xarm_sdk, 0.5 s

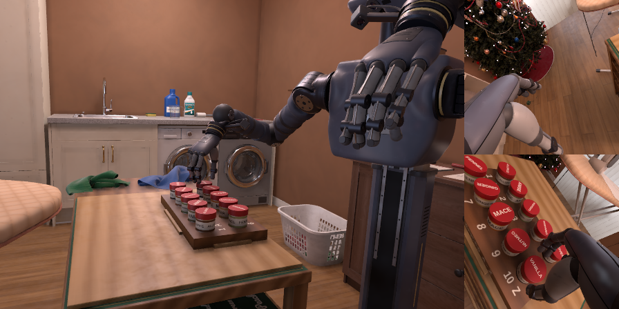R 347 -406 96, 0 1 -100, 97 23 1, 58, tips 15 10 124, 24 83 125, 6 82 125, -10 41 61, -21 40 56. L 545 225 302, 0 0 -100, -100 0 0, 96, tips 15 12 123, 21 -106 124, 4 -106 125, -13 -107 122, -28 -104 102. Base. Camera 956 428 334, -64 -75 -16, -76 65 4
right.set_servo_cartesian([347.3, -406.0, 95.7, 179.7, -0.6, 103.2])
right.set_gripper_position(515)
right.move_thumb(14.7, 9.6, 124.5)
right.move_index(23.5, 83.2, 125.4)
right.move_middle(5.5, 82.5, 125.5)
right.move_ring(-9.7, 40.7, 61.5)
right.move_little(-21.5, 39.5, 55.5)
left.set_servo_cartesian([544.8, 225.3, 301.7, 180.0, 0.0, -90.0])
left.set_gripper_position(850)
left.move_thumb(15.1, 12.0, 123.1)
left.move_index(21.1, -105.7, 124.2)
left.move_middle(4.0, -106.2, 125.3)
left.move_ring(-12.5, -106.9, 121.6)
left.move_little(-28.1, -104.4, 102.2)
base.move(0.0, 0.0, 0.0)

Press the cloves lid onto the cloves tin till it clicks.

right.set_servo_cartesian([348.3, -406.1, 101.2, 179.7, -0.6, 103.2])
right.set_gripper_position(471)
right.move_thumb(14.8, 14.7, 124.5)
right.move_index(23.5, 78.5, 125.4)
right.move_middle(6.1, 78.0, 125.5)
right.move_ring(-9.7, 40.6, 66.5)
right.move_little(-21.5, 39.6, 58.3)
left.set_servo_cartesian([544.9, 225.2, 301.6, 180.0, 0.0, -90.0])
base.move(-0.1, 0.0, 0.0)
